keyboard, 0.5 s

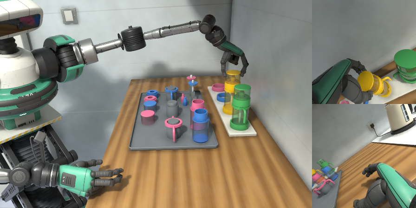R -164 470 614, 62 34 71, 76 0 -65, 74, tips 15 2 124, 24 91 125, 6 92 125, -10 40 66, -21 39 60. L 292 333 1009, 0 100 0, -100 0 -3, 50, tips 15 -14 125, 24 -81 126, 5 -79 125, -10 -43 56, -22 -42 51. Base. Camera 516, -2 41 91, 100 5 0

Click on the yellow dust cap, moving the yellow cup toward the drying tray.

L> f13 x15
